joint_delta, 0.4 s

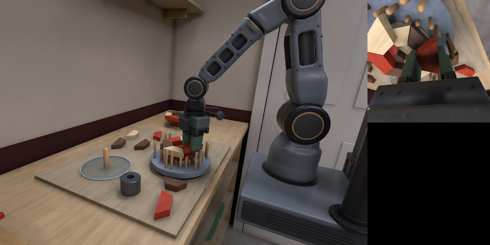R joints -12 6 135 1 39 -48, 364 66 111, 0 1 -100, -86 51 0, 33. Torso joints 526. Base. Camera 149 664 373, 37 -88 -29, -91 -40 7

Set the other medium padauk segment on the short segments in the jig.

R499528503500470501467 B500500500
